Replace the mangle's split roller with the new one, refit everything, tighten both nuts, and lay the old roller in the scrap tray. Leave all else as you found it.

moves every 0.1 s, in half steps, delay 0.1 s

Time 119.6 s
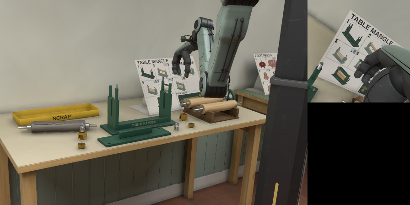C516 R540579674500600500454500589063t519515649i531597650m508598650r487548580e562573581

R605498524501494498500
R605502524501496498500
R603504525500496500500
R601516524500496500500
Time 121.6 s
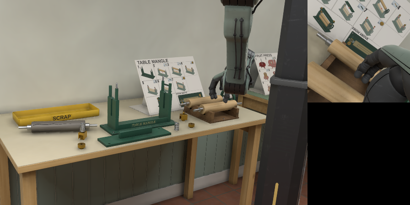C516 R589612686501600500446500584063t519515649i531597650m508598650r487548580e583569583

hold
hold
R501516498
R501532498499502502500
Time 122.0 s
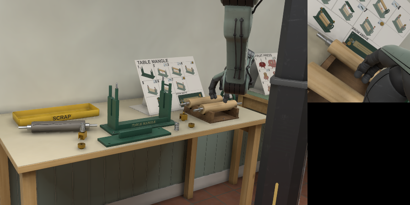C516 R589613686501600500446500584063t519515649i531597650m508598650r487548580e582569583

R501540498
R501540498t500502500i500498500m500498500
R499534497t500505500i500495500m500495500
R498524499m500495500
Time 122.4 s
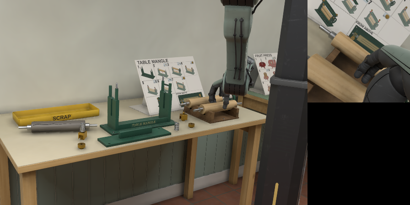C516 R589621686500600499446501584062t519516649i531596650m508597650r487548580e582570582

R500512500t500505500i500495500m500494500
R500504500t500504500i500495500m500494500
Rt500504500i500495500m500494500
Rt500504500i500494500m500494500
